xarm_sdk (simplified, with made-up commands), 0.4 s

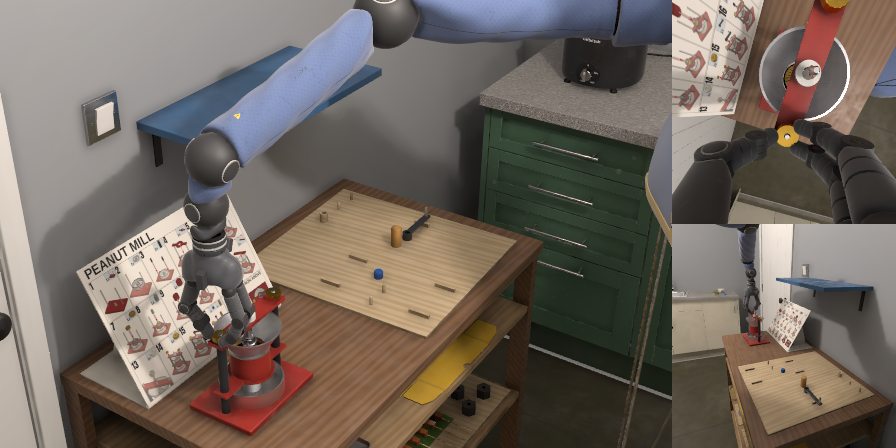R 950 -11 1004, 0 0 -100, -95 32 0, 16, tips 0 -19 176, 15 21 178, -15 19 177. Base. Camera 715 1521 2129, 1 -86 -51, -100 0 -1
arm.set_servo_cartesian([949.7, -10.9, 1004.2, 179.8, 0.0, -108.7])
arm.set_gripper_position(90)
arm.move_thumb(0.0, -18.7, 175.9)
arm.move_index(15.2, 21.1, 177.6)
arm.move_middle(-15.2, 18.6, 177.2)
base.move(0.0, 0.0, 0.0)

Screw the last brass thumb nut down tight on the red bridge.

arm.set_servo_cartesian([948.1, -12.6, 1004.6, 179.6, 0.1, -133.3])
arm.set_gripper_position(9)
arm.move_thumb(0.0, 8.8, 162.4)
arm.move_index(15.2, -2.5, 168.4)
arm.move_middle(-15.2, -2.5, 168.6)
